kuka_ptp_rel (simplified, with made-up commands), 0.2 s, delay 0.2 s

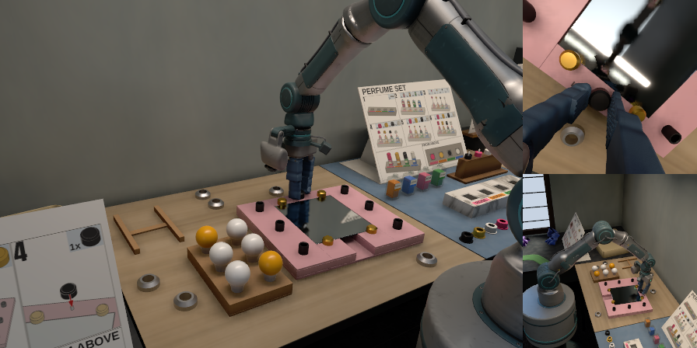R joints -5 48 86 3 52 -24, 624 62 41, -11 3 -99, -44 89 8, 28. Torso joints 114. Base. Camera -226 569 514, 83 -40 -39, -42 -91 4

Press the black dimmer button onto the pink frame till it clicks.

PTP_REL {A1 -0.02, A2 -0.34, A3 0.37, A4 0.00, A5 -0.12, A6 0.01}
GRIP(0.5)
